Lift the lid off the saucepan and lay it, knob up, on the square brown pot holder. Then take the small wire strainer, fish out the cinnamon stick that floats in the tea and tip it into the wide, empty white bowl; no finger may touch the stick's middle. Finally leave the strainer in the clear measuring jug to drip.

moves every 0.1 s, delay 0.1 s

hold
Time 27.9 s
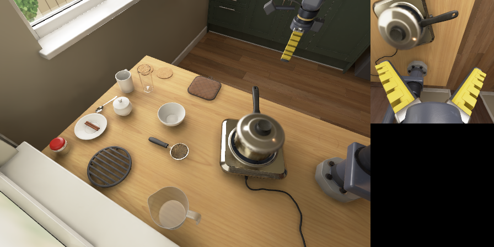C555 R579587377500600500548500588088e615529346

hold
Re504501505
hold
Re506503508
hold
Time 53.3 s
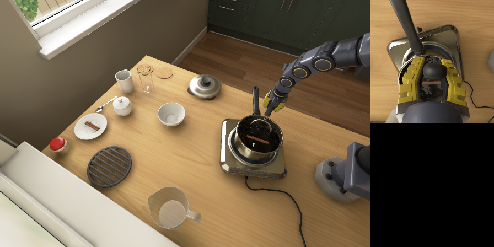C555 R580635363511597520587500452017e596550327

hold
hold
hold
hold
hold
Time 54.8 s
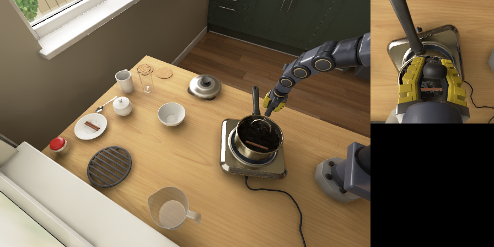C555 R580635363511597520587500452017e596550327

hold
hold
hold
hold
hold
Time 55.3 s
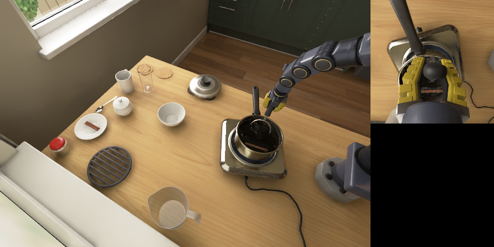C555 R580635363511597520587500452017e596550327

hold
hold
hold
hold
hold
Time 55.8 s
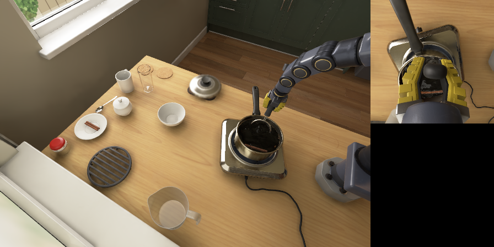C555 R580635363511597520587500452017e596550327

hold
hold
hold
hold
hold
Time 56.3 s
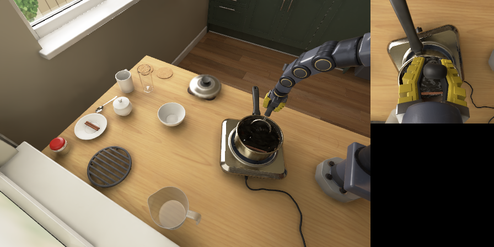C555 R580635363511597520587500452017e596550327

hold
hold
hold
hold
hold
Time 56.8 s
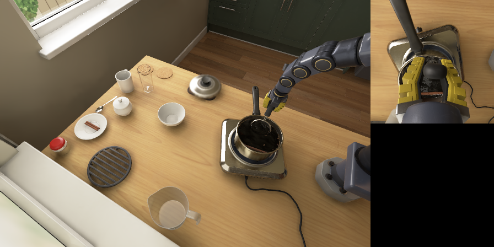C555 R580635363511597520587500452017e596550327

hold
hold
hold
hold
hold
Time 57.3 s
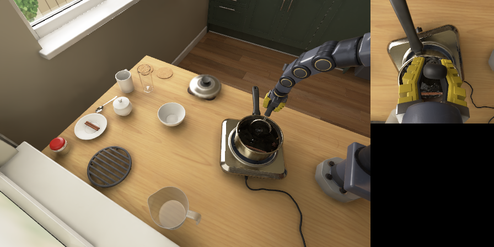C555 R580635363511597520587500452017e596550327

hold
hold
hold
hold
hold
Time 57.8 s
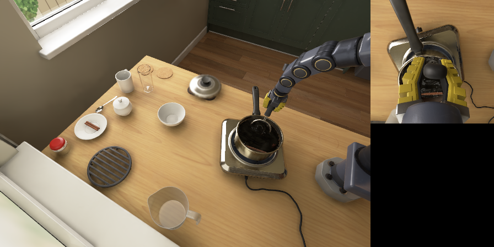C555 R580635363511597520587500452017e596550327

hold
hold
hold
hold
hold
